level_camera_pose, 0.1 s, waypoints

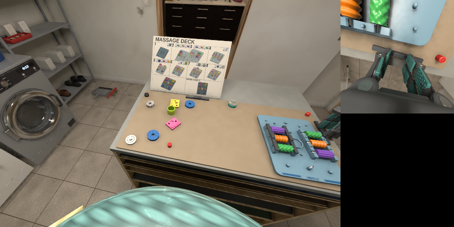R 701 503 376, 0 100 1, 25 -1 97, 40. Camera 540, 0 73 69, 100 0 0
R675626344500600501525499597040

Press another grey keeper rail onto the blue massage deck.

hold
